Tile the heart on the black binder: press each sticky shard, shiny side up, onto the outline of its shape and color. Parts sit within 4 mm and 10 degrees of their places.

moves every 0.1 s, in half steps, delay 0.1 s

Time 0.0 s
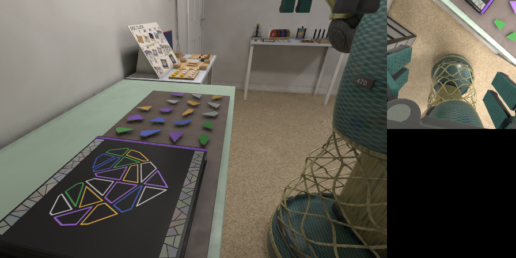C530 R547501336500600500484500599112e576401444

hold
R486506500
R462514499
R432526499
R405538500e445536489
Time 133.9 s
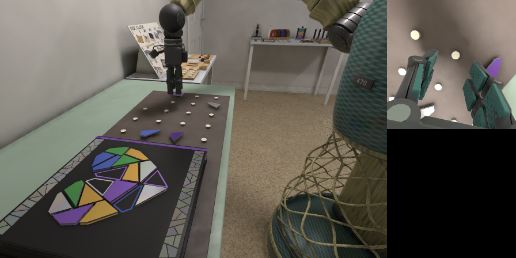C530 R484564444500600499497501600052e556439513

R505510569502474500500e527524554
R502510543502484500500
R501504520502492500500
hold
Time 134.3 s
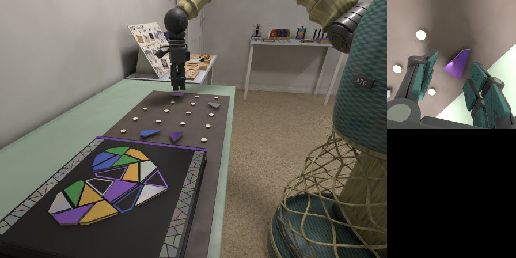C530 R485567460500600499477501597052e562445527

hold
hold
hold
hold
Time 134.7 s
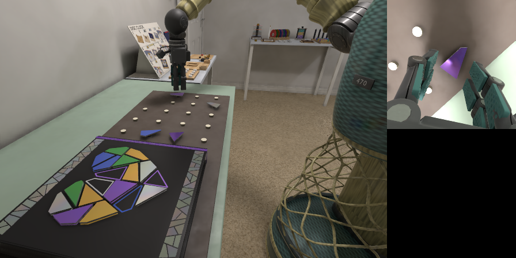C530 R485567461500600500476500597052e563445527

R500498498
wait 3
R500524498500498500500
R500544498
R500542498500498500500e480518495
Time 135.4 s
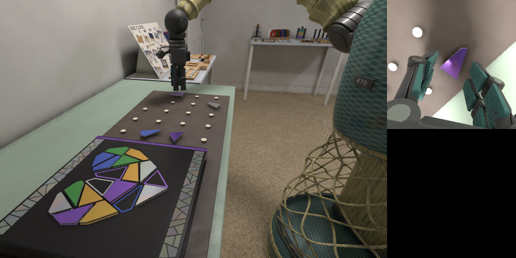C530 R485568461500600500476500597052e562445526

R500526500e488514500
R502510500e496508501
R502504498500500500500
R500500498
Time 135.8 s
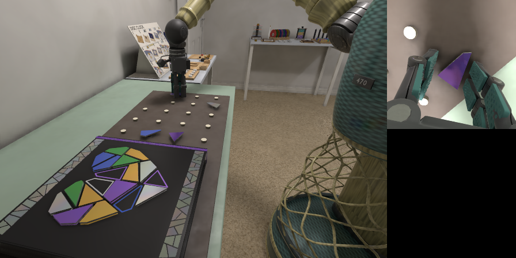C530 R485575461500600500475500597052e559448526

R500498500500500500481
hold
hold
R500500498
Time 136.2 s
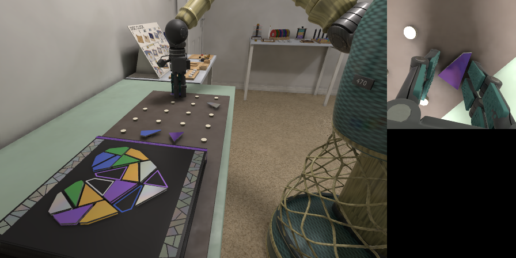C530 R485575461500600500475500597038e559448526

R500494498
R500468498
R500442498
R502454498
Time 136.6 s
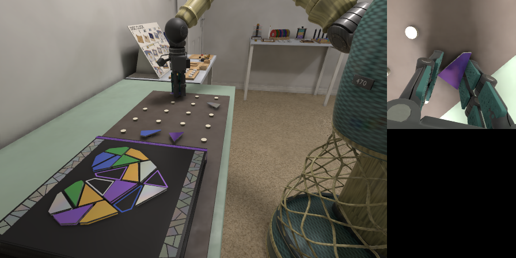C530 R485572460500600500475500597037e560447526

R502482498
hold
hold
R495486473e490496487
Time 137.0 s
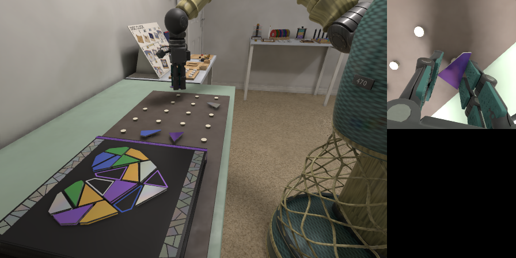C530 R485567460500600500475500597037e562444526

R489474442e478488465
R482480407502498500500e458482436
R479492382500496500500e443484414
R478496372e440486405
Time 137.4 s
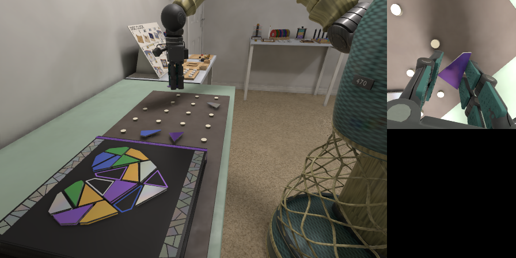C530 R483563449500600500475500597037e557442519

R479492370498498500500e446492406
R478490372e450496405
R478490372498498502500e452498403
R479492370e454504403
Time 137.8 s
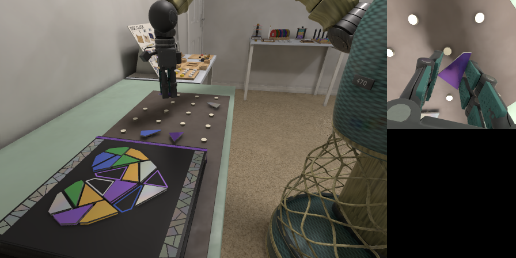C530 R478562422501600501473500596037e545440497

R478494372500498500500e458508402
R476496372500496500500e461512398
R476496372e465514399
R478496372498498502500e469518401
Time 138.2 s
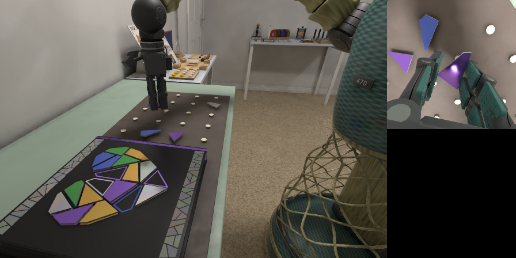C530 R473560394501600501471499596037e536441475

R478496372498498502500e473522400
R476500372e475526398
R476502372498498502500e477532396
R476502374498498502500e481536397
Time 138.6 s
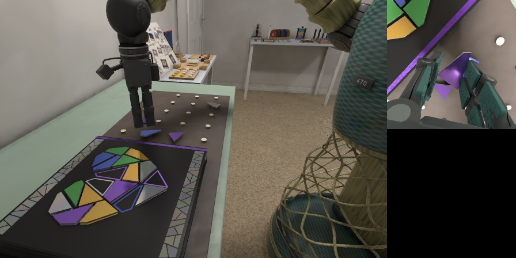C530 R468560366501600501469500595037e529446452

R478504376500498502500e485542397
R481504385500498502500
R483506399500498502500
R486506426498498502500
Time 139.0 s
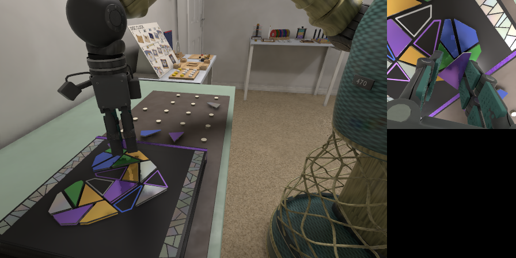C530 R464561340501600501468499595037e526455430

R490508454
R492508481
R499508496500500500500
R500508500
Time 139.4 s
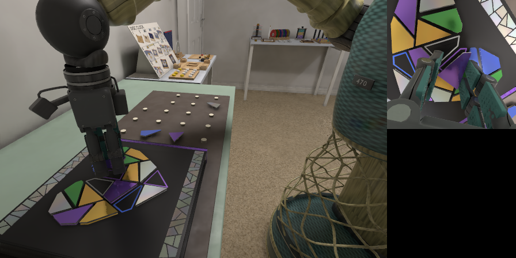C530 R461562328500600500467500594037e526460419

hold
R500502500
hold
hold
hold
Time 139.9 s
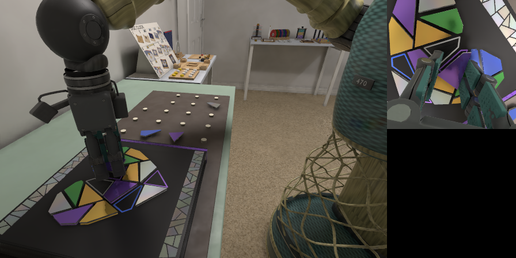C530 R461564328500600500467500594037e525461419

hold
R502500502
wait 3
R501508496
R501514496500498500500
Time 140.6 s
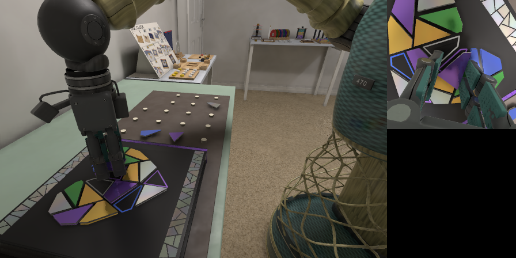C530 R462564328500600500467500594037e525461419

R501514496
R500506498500500500510e496508503
R500502500500500500508
hold
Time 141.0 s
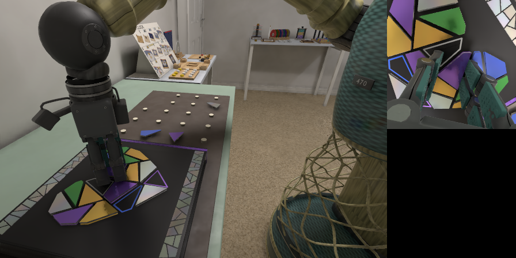C530 R462566327500600500466500594037e525463418

hold
hold
R500494500
R496488503499500504500
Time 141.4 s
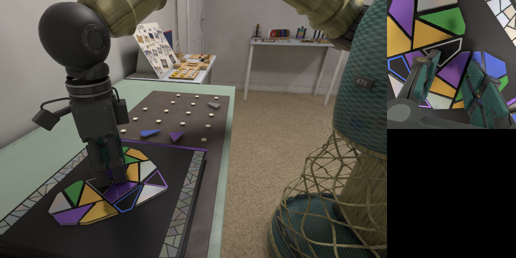C530 R461566327501600500466500594045e524463419

R471488522502500516500
R448492540505500527500
R460500529503500521500
R485510510
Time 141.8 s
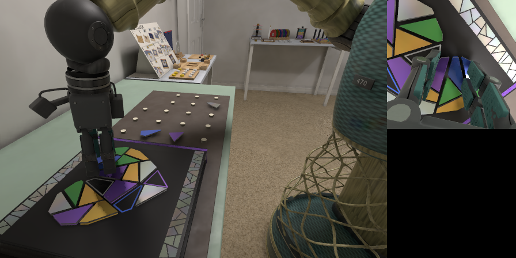C530 R454564333488599502467494594045e526458420

R498518500
R500520500
R500522500
hold
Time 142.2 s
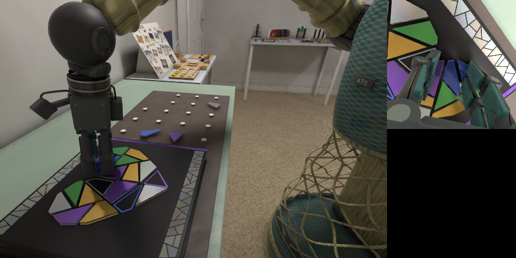C530 R454566333487599501467494594045e526458419

hold
hold
R499492506e502494500
R501468510e505482507
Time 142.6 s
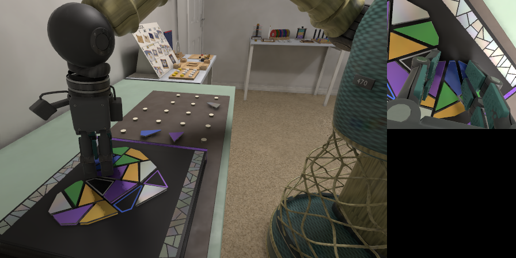C530 R454566332488599501467495594045e526459420

R509462527501504496500
R520472551498508488500
R527492584496514481500
R534502607496518481500e499476599
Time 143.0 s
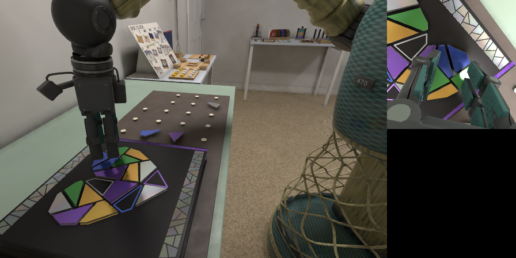C530 R457560341493600501470497595045e526455426

R539504618498518488500e506470606
R541510620501518496500e515464599
R536518612500518498500
R532524597500516498500
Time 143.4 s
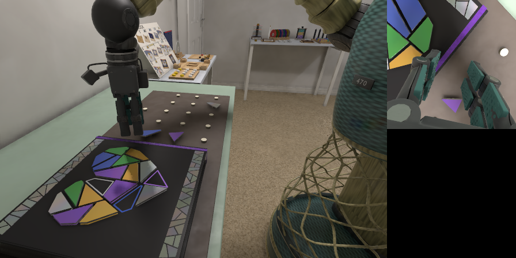C530 R465562366499600500484500599045e528448448

R523522570500510498500
R516518545502506498500
R507510521502504498500
R503504506
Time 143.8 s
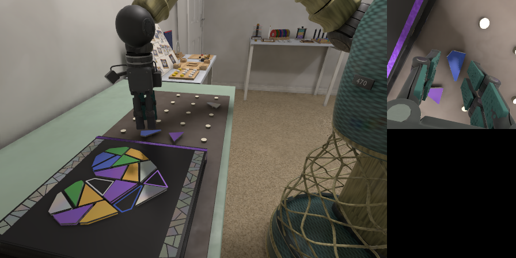C530 R469566379500600500491500600045e531444459

R500500500
hold
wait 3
R500500498
hold
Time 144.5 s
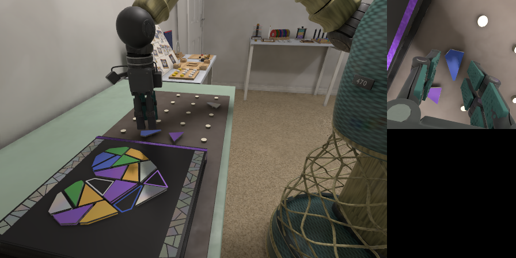C530 R469567380500600500491500600045e531444459

hold
hold
R500524500500498500500e490516503
R500546500500496500500e482528498
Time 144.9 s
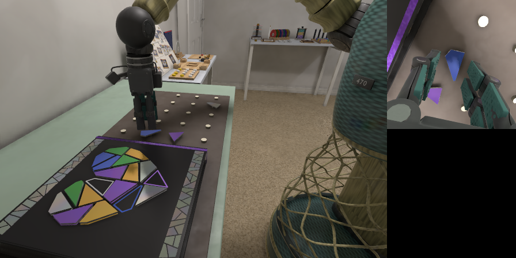C530 R469567379500600500491500600045e531444459

R498546500
R500526500
hold
R500502500
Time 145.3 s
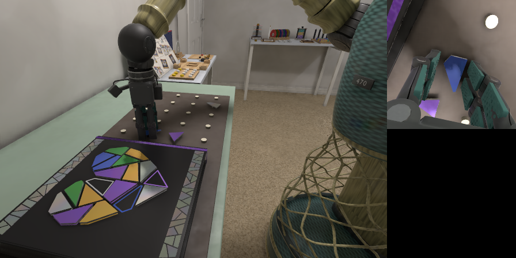C530 R469575380501600500489500599045e528448458

hold
R500500500500500500482
hold
hold
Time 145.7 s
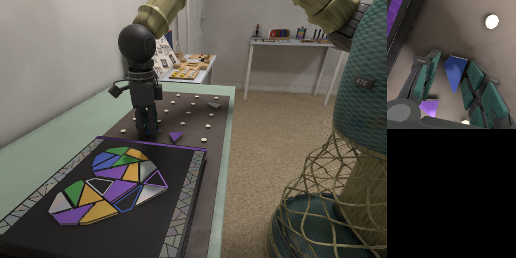C530 R469575380500600500489500599039e528449458

hold
R500500498
hold
R500482500
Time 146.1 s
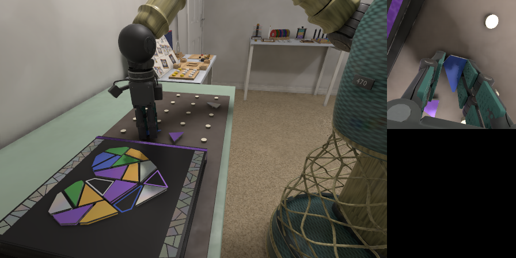C530 R469575380500600500489500599031e528449458

R500450500
R502444500
R502468498
Re499502506
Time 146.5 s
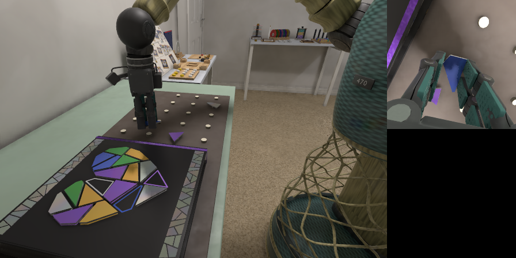C530 R469566380500600500489500599031e531444459

hold
hold
R503484478500492500500
R504474450500482500500
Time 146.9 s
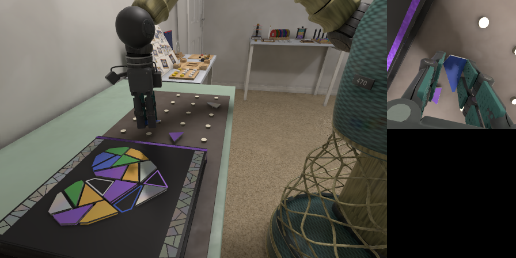C530 R469566379500600500489500599031e531445460

R509478418500474500500e492506453
R511486397500466502500e486518438
R511490388500462502500e485524429
R509488386500462500500e487526428
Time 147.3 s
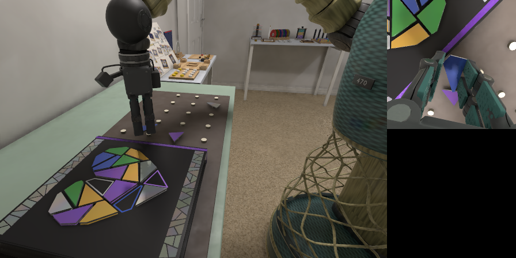C530 R470562360500600500467500595031e529446450

R511490388500464500500e488530426
R511492388498464500500
R510498388498464500500
R510500388498464502500e494538421
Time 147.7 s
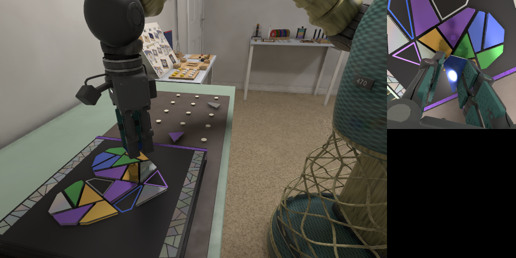C530 R473560336501600500443500582031e527453434

R511504397500466502500e495540427
R509506412500470502500
R507508434498478500500
R503510458498486500500
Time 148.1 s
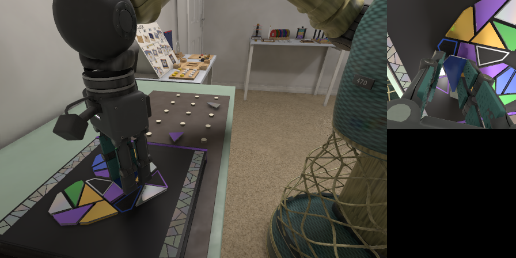C530 R475561315500600501425500566031e526461417

R500510482
R501510496
R500506502
R500504502
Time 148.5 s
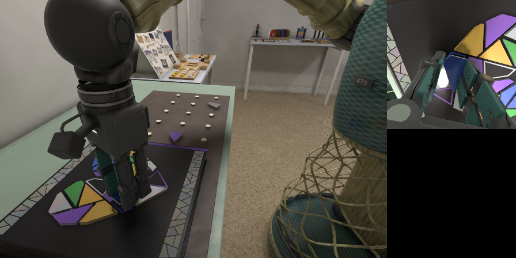C530 R475563311500600500422500563031e526464412

R500502500
hold
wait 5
R500498502
hold
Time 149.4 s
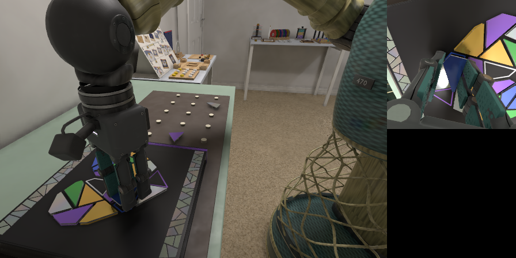C530 R475563311500600500422500563031e526464412

hold
hold
R502510500
R502516500
R500514500
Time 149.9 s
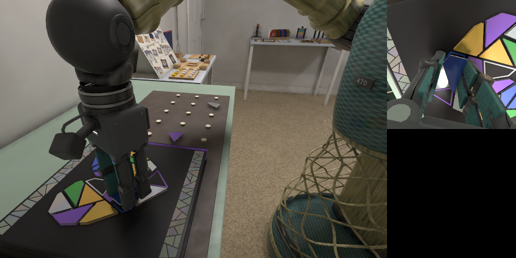C530 R475564312500600500422500563031e526464412

R500508500500498500510
R500502500500498500508
R500500500
hold
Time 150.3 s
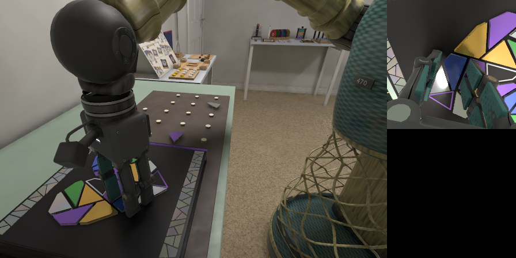C530 R475566312501600500422500562040e525465412

hold
R502494500
R496488499499500504500
R466488500494500515500e503490508
R440492498491500525500e503490510
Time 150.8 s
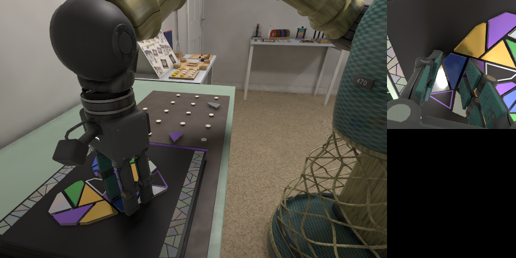C530 R474565312499600500422500562039e526464412

R454502500493500519500
R484510500
R500520500
R500522500
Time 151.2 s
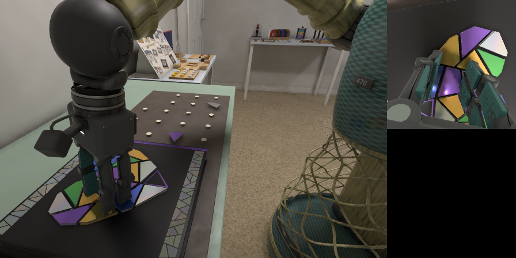C530 R466565311487599495422493562039e526464413

R500522502
hold
R498520502500502502500
hold
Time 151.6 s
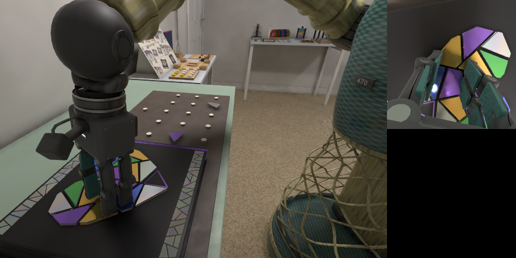C530 R466566311488599495422494562040e525464413

hold
R496494501
R499470506502498502509
R511464526504492497500e500480528
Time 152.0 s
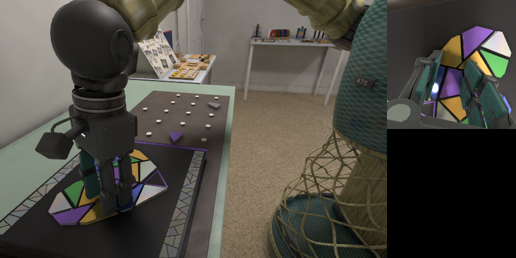C530 R466565311489599495422494563039e526464413

R526476552506484489500
R538492584508476485500
R549496607508468485500
R556494616505464491500e496472610
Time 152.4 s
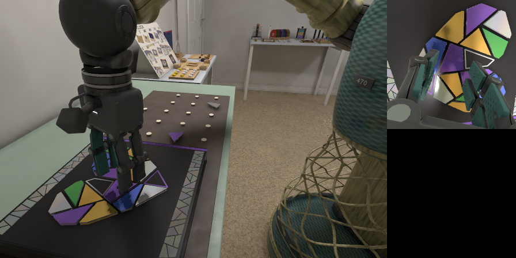C530 R471561322495600498416497554049e525460423

R557496618503464494500e502472621
R555498620502464498500e509472620
R553500618502464498500e513476619
R555500618502464498500e517482619
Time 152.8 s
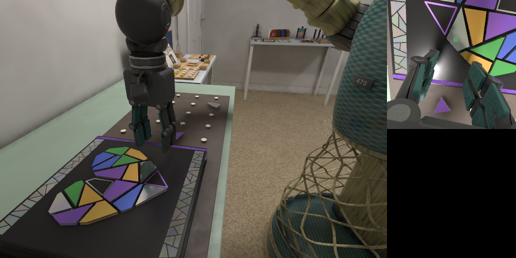C530 R483560347499600500404499529049e525453449

R555504620502466498500e523488620
R553504618500466498500e527492618
R555504618500464498500e531498619
R555506620502464498500e537502620
